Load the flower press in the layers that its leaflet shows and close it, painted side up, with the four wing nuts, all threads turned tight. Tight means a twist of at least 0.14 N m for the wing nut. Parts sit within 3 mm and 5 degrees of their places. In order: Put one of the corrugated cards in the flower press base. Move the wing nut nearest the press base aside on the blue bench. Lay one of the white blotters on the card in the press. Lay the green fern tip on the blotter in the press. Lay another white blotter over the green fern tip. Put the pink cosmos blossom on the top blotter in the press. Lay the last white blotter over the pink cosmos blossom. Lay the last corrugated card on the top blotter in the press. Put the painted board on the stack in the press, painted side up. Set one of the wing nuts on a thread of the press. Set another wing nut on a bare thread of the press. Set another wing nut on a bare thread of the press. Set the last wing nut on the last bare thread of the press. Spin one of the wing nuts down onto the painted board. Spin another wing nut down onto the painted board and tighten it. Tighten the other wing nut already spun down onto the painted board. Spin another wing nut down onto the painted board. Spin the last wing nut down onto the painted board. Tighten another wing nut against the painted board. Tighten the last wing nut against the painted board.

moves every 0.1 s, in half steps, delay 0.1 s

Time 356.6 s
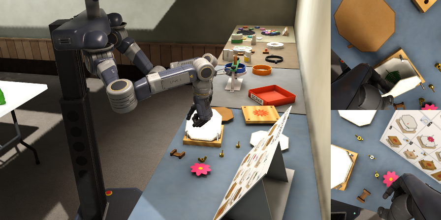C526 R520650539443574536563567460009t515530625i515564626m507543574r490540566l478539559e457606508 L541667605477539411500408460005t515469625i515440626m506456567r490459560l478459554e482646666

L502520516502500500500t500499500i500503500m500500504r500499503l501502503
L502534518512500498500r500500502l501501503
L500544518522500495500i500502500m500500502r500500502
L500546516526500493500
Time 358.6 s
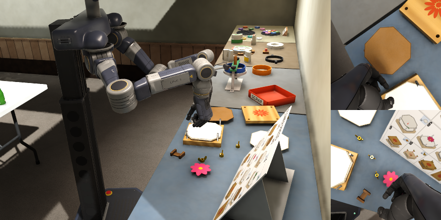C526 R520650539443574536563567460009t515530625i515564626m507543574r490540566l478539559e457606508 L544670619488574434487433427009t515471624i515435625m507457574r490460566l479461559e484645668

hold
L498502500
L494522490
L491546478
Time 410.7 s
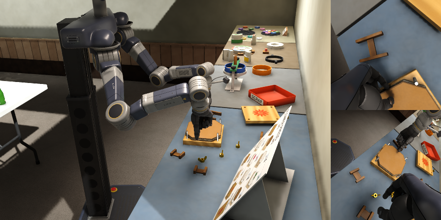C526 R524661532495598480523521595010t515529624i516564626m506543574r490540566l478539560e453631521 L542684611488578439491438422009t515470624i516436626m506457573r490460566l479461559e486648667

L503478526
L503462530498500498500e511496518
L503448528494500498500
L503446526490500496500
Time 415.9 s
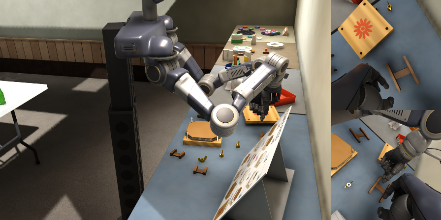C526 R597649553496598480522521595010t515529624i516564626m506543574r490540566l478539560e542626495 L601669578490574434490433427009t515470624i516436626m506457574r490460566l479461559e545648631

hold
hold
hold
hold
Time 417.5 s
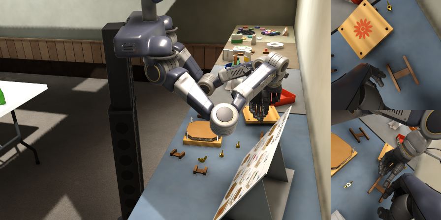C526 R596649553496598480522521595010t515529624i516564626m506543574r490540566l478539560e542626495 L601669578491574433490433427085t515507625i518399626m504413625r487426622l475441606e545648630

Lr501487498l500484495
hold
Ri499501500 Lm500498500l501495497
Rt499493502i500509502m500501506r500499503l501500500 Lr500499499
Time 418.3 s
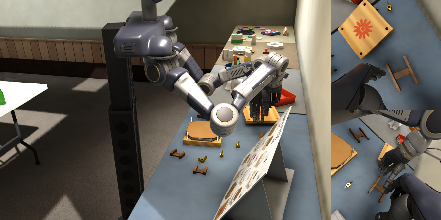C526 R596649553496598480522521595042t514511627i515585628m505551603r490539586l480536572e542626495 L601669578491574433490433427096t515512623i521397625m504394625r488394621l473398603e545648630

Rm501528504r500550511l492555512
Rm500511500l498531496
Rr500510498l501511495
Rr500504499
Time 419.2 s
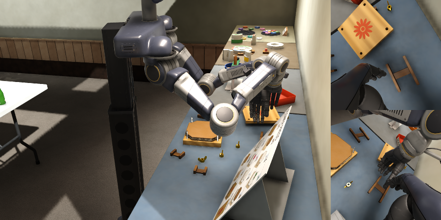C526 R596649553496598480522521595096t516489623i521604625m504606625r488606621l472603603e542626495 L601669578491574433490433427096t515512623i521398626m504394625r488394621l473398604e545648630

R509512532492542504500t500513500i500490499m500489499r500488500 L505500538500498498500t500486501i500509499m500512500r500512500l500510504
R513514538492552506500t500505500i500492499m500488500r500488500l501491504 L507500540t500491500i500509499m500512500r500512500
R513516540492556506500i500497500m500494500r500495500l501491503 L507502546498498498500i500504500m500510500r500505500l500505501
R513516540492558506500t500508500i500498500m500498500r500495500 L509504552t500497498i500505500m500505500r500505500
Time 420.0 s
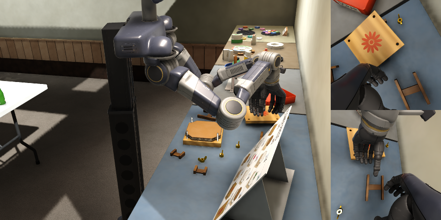C526 R601655567472594481577534554062t515510624i521587625m504588625r488586621l473588609e550626506 L605670596493574433491432427066t515496625i521415625m504414625r488415621l473413609e543651639

R513516536498558510500t500504500i500497500m500499500 L512504556500498498500t500500499
R513516534498558510500t500497500i500499500m500498500 L510502556500498498500t500499500i500499500
R511516536498558510500t500498500 L510502556500496498500
R511516536500558510500 L510502556
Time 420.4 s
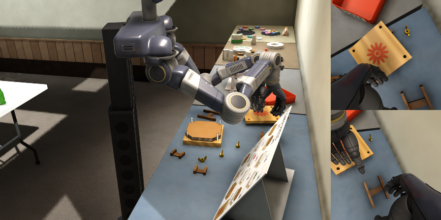C526 R604659575459591495589541517058t515512624i521584625m504586625r488585621l473587609e555625515 L608671608495574432491432427061t515492624i521416625m504415625r488415621l473413609e542652644

R511516534502558510500 L510502556500498498500
R511516532502556510500 L510504554500498498500
R511516534502556510500e509498538 L512504554
R509516534504558510500e509498536 L512502556500498498500
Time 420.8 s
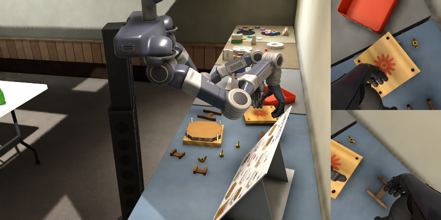C526 R607662584454587515585549479060t515509624i521584625m504584625r488585621l473587609e558626524 L611672621498573432492432427060t515491625i521416625m504415625r488415621l473413609e542653649

R509516532506558508500 L510502556500496498500
R507516532506558508500 L510502554
R507516532508558506500 L510502554500498498500
R507518534508556506500 L510502554500498498500
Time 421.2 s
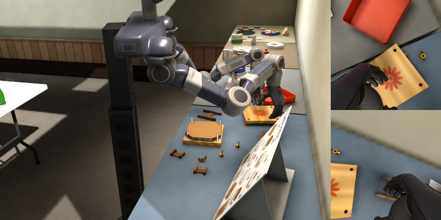C526 R610666592459583538565555448060t515509624i521584625m504584625r488585621l473587609e559627532 L614673633499573432493432427060t515491625i521416625m504415625r488415621l473413609e542652653

R507518534508556506500 L509502552500496498500
R507516534508558504500 L511502552e505488526
R505516532510558502500 L509502552
R503516534510558502500 L509502548500498498500
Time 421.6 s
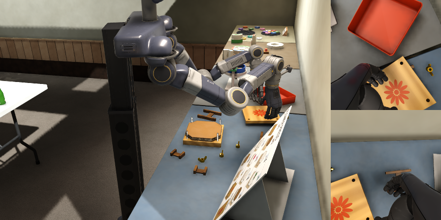C526 R612670600477579557535561429060t515509624i521584625m504584625r488585621l473587609e558630538 L617674645502573431494432427060t515491625i521416625m504415625r488415621l473413609e543651658

R503516534510556502500e495512520 L507502540
R505514532510554500500e495510518 L505500530
R503512524508542500500e494510516 L503500522500498500500
R500508516506530500500 L503500518
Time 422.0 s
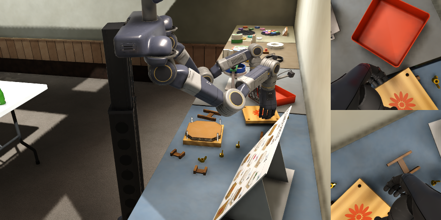C526 R615673608503574567504567426060t515509624i521584625m504584625r488585621l473587609e556633542 L619675654503573431494431427060t515491625i521416625m504415625r488415621l473413609e543649662

R500504508502516498500 L500500510
hold
R498498498500500500500
hold
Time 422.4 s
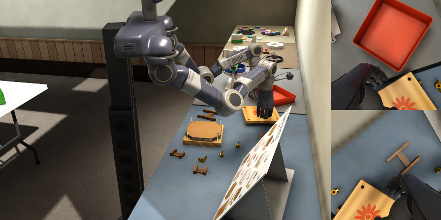C526 R616675611513572568494569428060t515509624i521584625m504584625r488585621l473587609e555635544 L619675656503572431494431428060t515491625i521416625m504415625r488415621l473413609e544649663

L498498498
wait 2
R496496496 L498498496
R496496494
hold
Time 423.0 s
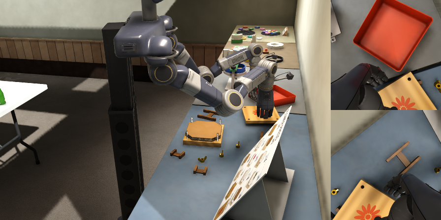C526 R616674611513572568494569428060t515509624i521584625m504584625r488585621l473587609e555634544 L620675656503572431494431427060t515491625i521416625m504415625r488415621l473413609e544649663

hold
hold
R500520504500502498500 L498516494
R500542510 L498536486502500498500
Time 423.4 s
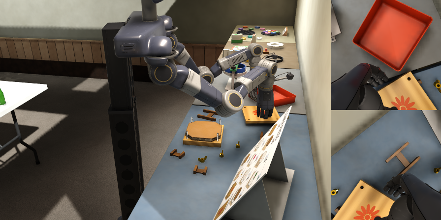C526 R616674610513572568494569428060t515509624i521584625m504584625r488585621l473587609e555635544 L620675656503573431494431427060t515491625i521416625m504415625r488415621l473413609e544649663

R500552512500500498500 L497548482
R502552510 L499550482
R500546510 L498546486
R498534508 L498534490
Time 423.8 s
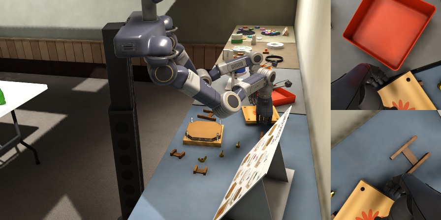C526 R617686613514572568494569428060t515509624i521584625m504584625r488585621l473587609e553637546 L620686653504573432494432427060t515491625i521416625m504415625r488415621l473413609e541652661

R498518508 L498518488
R498506510 L496506484
R498498512 L496500484
R498498514 L498498484
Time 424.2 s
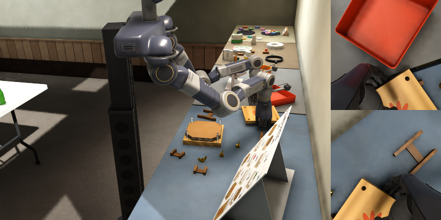C526 R617690616514572568494569428060t515509624i521584625m504584625r488585621l473587609e553638549 L620690650504573432494432427060t515491625i521416625m504415625r488415621l473413609e539653659

R498496512 L498494486
R498490506 L498490490
R498478504 L498478494i500502500m500501500
R498466502 L498466496
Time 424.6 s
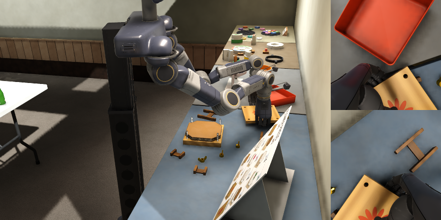C526 R617689618514572567494569427060t515509624i521586625m504584625r488585621l473587609e553637551 L619689648504573432494432427061t515491625i521414625m504415625r488414621l473413609e539654658

R498452500i500498500e514480496 L496452496r499502500
R496442498 L496442496i500503500
R498436498i500497500 L498438496
R498438498500500500500 L498438498i500504500r500502500
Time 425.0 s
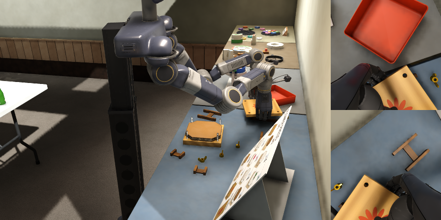C526 R617679618514572568494569428060t515509624i521586625m504584625r488586621l473587609e555634550 L619678648504573432494432427061t515491625i521414625m504416625r487414622l473413609e542652659

R498448498 L496450498
R496464498i500497500r499498500 L498466498r500502500
R498482498 L498482498
hold
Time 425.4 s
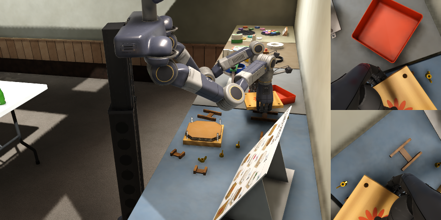C526 R617669618514572567494569427060t515509624i521585625m504584625r487585622l473587609e557630550 L619669648504573432494432427060t515491625i521416625m504416625r487415622l473413609e545649659

Lr501502500
R496496500
Rr501498500 Li501502500
hold
B498501499
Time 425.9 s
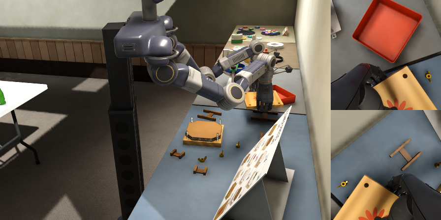C526 R617669618514572567494569428060t515509624i521584625m504584625r487585622l473587609e557630550 L619669648504573432494432427060t515491625i521416625m504416625r488415622l473413609e545648659

Li500502500 B497501498
R496498498i499498500 B495501497
Li499502500 B494502496
B493503495
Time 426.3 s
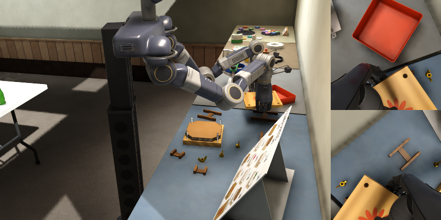C526 R616669618514572567494569428060t515509624i521584625m504584625r488585622l473587609e556630550 L618669648503573432493432427060t515491625i522416625m504416625r488415622l473413609e544648659

Lr499502500 B493503495
Ri500498500 L498498498 B492503495
B491503494
Lr500501500 B491503494
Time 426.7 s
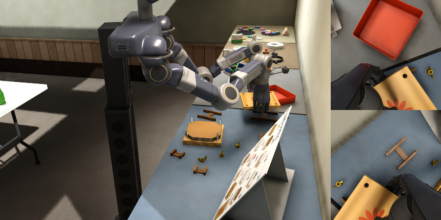C526 R613669617516572567493569428060t515509624i520584625m504584625r488585622l473587609e552630550 L616669647502573432492432427060t515491625i521416625m504416625r487416622l473413609e542648659

Li500501501 B491503494
Ri501498500 B490503494
Li500501500 B490504493
B490504493
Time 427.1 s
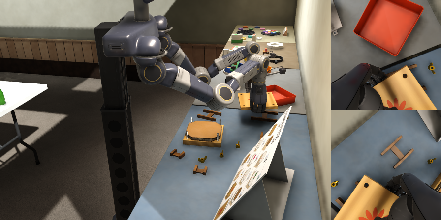C526 R609669615517572567491569428060t515509624i521584625m504584625r488585622l473587609e547630550 L613669646501573432491432427060t515491625i521415626m504416625r487415622l473413609e539648659

Ri500499500 Lr501501500 B491503494
Li500502500 B491503495
B492503495
B493503495
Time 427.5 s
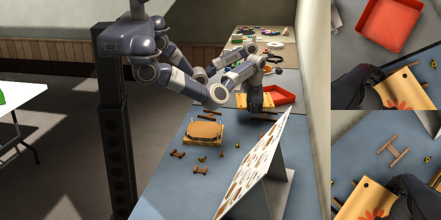C526 R605669615518572567490569428060t515509624i521584625m504584625r488585622l473587609e542630550 L609669645500573432490432427060t515491625i521416625m504416625r488415622l473413609e536648660

B494502495
B495502496
B496501497
B497501498
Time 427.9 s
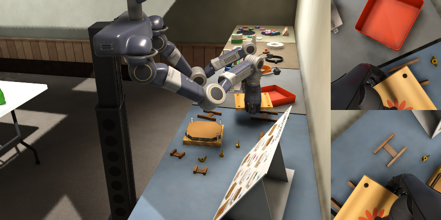C526 R603669614519572566489569428060t515509624i521584625m504584625r488585622l473587609e539630550 L608669644499573432489432428060t515491625i521416626m504416625r488415622l473413609e535648660

Rr499499500 Lr500501500
Ri499499501
B499500500
Rr500499500 B497501499
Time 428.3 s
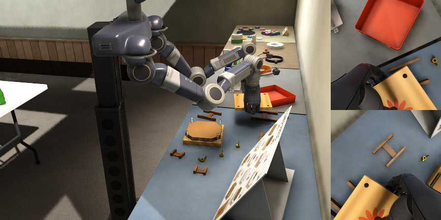C526 R603669614519572566489569428060t515509624i521585626m504584625r487585622l473587609e538630551 L607669644499573432488432428060t515491625i521416626m504416625r488415622l473413609e534648660

B496501497
Lr499501500 B495502496
Ri500499499r501499500 B494502496
B493503496
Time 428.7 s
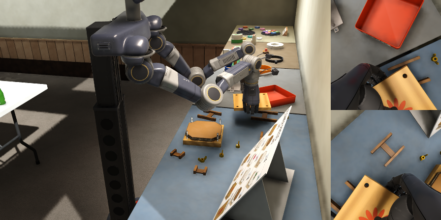C526 R601669613520572566488569428060t515509624i520585626m504584625r487585622l473587609e536630551 L606669643498573432488432428060t515491625i521416626m504416625r487415622l473413609e533648660

Ri501498499 Li500502499 B493503495
B492503494
B491503494
Li500501500r501501499 B490503494
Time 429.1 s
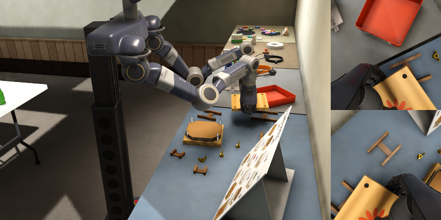C526 R598669613521572566487569428059t515509624i521584625m504584625r488585622l473587609e532630551 L603669642497573432487432428060t515491625i521417625m504416625r487415622l473413609e531648661

B490503494
Li500500501 B490503493
Ri500500501 B490504493
B491504494
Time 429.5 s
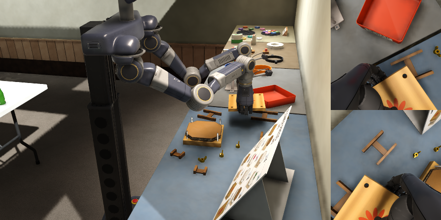C526 R594669612522572565486569429059t515509624i521584625m504584625r488585622l473587609e527630551 L600669641496573432485432428060t515491625i521416625m504416625r488415621l473413609e528648661

Lr500501500 B491503494
B492503495
Lr500501501 B492503495
Ri499498499r500498500 B494502496
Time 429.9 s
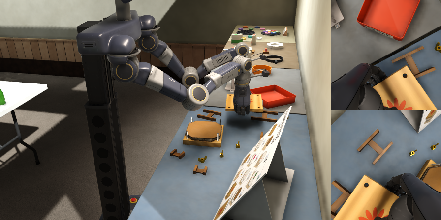C526 R590669611523572565485569429060t515509624i521585626m504584625r488585622l473587609e522630552 L597669641494573432484432428060t515491625i521415626m504416625r488415621l473413609e525648662

Lr500502501 B495502496
B496502497
B496501498
Ri500499500
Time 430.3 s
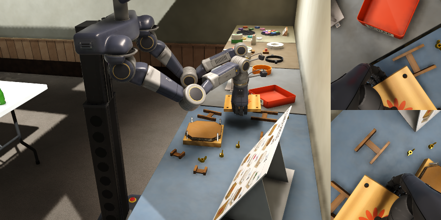C526 R588669611524572565484569429060t515509624i521584625m504584625r488585622l473587609e519630552 L595669640494573432483432429060t515491625i521415626m504416625r488415622l473413609e524648662

B499500499
Li500502500r500502499
Li500502499 B498501498
Ri501499500 B497501498
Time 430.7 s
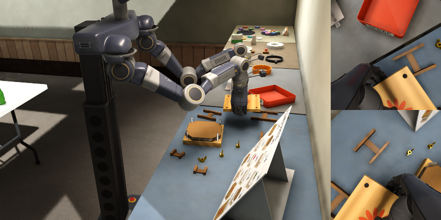C526 R588669611524572565484569429060t515509624i521584625m504584625r488585622l473587609e519630552 L595669640494573432483432429060t515491625i521416626m504416625r488416622l473413609e523648662

B495502497
Rr499499500 Lr500501500 B494502496
B493503495
B492503495
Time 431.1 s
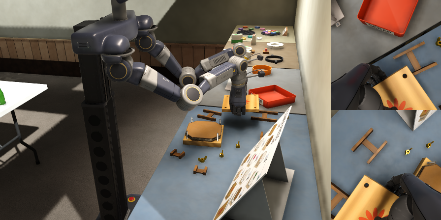C526 R586669610525572564483569429060t515509624i521584625m504584625r487585622l473587609e516630553 L593669640493573432482432429060t515491625i521417625m504416625r488416621l473413609e522649662

Ri500500501 Li500500501 B492503495
Rr500499499 Lr500501500 B491503494
Rr501499499 B491503494
Ri499499500 Lr500500501 B490503494
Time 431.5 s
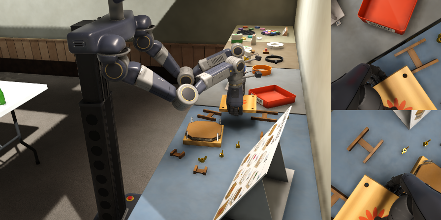C526 R583669610526572564482569430060t515509624i521585626m504584625r487585621l473587609e512630553 L590669639492573432481432429060t515491625i521415626m504416625r488416621l473413609e520648663

Ri499498500 B490503494
Rr500499500 B490504493
Li500502500r500501500 B491504493
Ri500498499 B491503494
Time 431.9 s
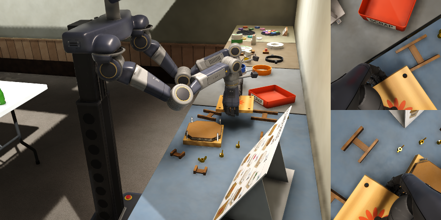C526 R578669609527572563480569430060t515509624i521585626m504584625r487585621l473587609e507630554 L587669638490573432480432430060t515491625i521415626m504416625r488415622l473413609e517648664

Rr500499501 Lr500501499 B492503495
B492503495
B493502495
B494502496
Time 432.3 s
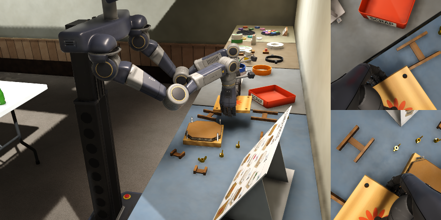C526 R575669609528572563479569430059t515509624i521584625m504584625r487585622l473587609e503630555 L584669638489573432478432430060t515491625i521416626m504416625r488415621l473413609e514648664

B496502497
Lr500502500 B497501498
hold
B499500500
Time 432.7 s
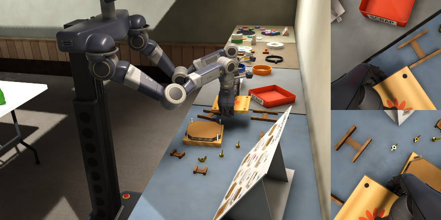C526 R574669609529572563478569431059t515509624i521584625m504584625r487585622l473587609e500630556 L583669638489573432478432430060t515491625i521416626m504416625r487415621l473413609e513648665

Ri501500501 Li500502499 B499501499
B498501498
B497501498
Rr501499499 B495501497
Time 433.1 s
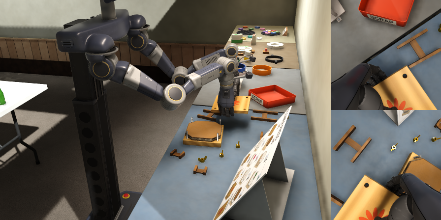C526 R573669609529572563478569431060t515509624i521585626m504584625r487585622l473587609e500630556 L582669637488573433478432430060t515491625i521416625m504416625r487415621l473413609e513648665

B494502496
B493503496
Rr500499500 Li500501501 B492503495
Ri499498499 B492503494
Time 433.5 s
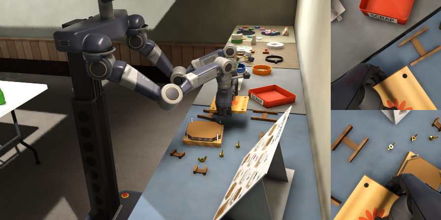C526 R571669609530572562478569431060t515509624i522585626m504584625r488585621l473587609e497630556 L580669637488573433477432430060t515491625i521416625m504416625r487416621l473413609e511648665

Rl499500500 Li500501501 B491503494
Li500501500r500501500 B491503494
B490503494
Rr499499500l500499500 B490504493
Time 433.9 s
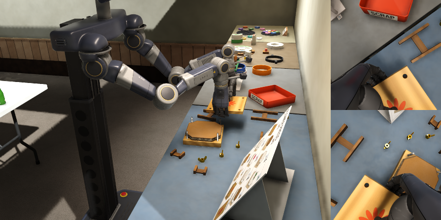C526 R567669608531572562476569431059t515509624i521584625m504584625r488585621l472588609e492630557 L577669637486573433476432431060t515491625i521416626m504416625r487415621l473413609e508648666

B490504493
B491503494
B491503495
Lr500501500 B492503495
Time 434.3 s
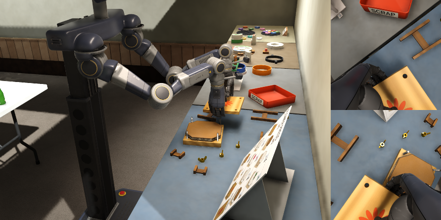C526 R563669608532572561475569432059t515509624i521584625m504584625r487585621l472587609e488630559 L573669637485573433474432431060t515491625i521416625m504416625r487415621l473413609e505648667

Ri500500501 B493503495
Rr501499500 B494502495
Lr499500500 B494502496
B496501497
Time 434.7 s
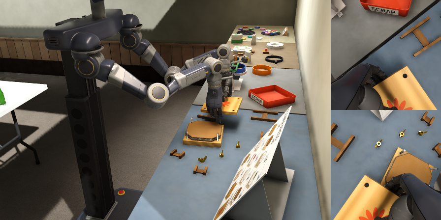C526 R560669608533572561474569432060t515509624i521585626m504584625r487585621l472587609e484630560 L571669636484573433473432432060t515491625i521416625m504416625r487415622l473413609e503648668

Ri501498500 B497501498
Rl501500500 Lr500501500
Lr501501500
B499501499
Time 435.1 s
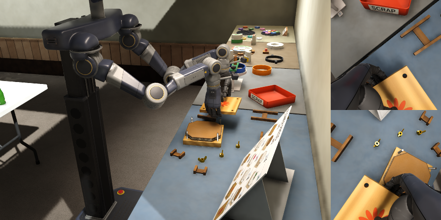C526 R559669608533572561474569432060t515509624i522584626m504584625r488585621l473587609e482630560 L570669636484573434473432432060t515491625i521416625m504416625r487415622l473413609e503648668

Ri500499499 B498501499
Rl499500500
Ri499499499
hold
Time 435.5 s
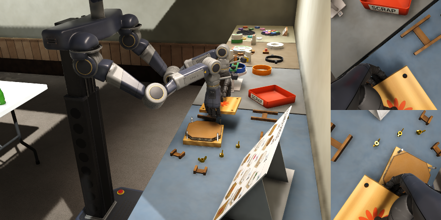C526 R559669608533572560473569432060t515509624i522584625m504584625r488585621l473587609e482630561 L570669636484573434473432432060t515491625i521416625m504416625r488415622l473413609e502648668

Rr499499501
hold
Ri500499501
Rr500499500
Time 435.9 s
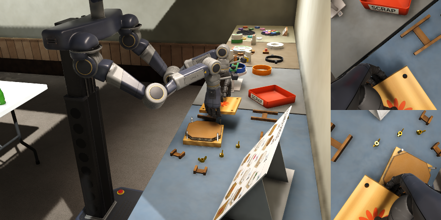C526 R559669608533572561473569432060t515509624i521584625m504584625r487585622l472587609e482630561 L570669636484573434473432432060t515491625i521416625m504416625r488415622l473413609e502648668

hold
hold
R490498489 L488498489
R481498475500498500500r501499499 L478498478501498502500
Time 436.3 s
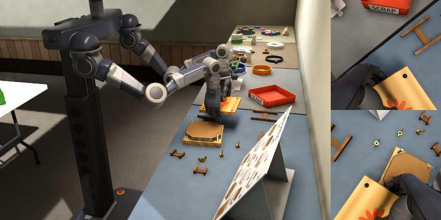C526 R559669608533572560473569432060t515509624i521584626m504584625r487585622l472587609e482630561 L570669636484573434473432432060t515491625i521416625m504416625r488415622l473413609e502648668

R471498459501494502500 L466498461501496502500
R466498448501494502500 L458496451501494502500
R461498441501494502500 L452498445501492504500r500502500
R459500442501492502500 L452498445501492504500e486510490
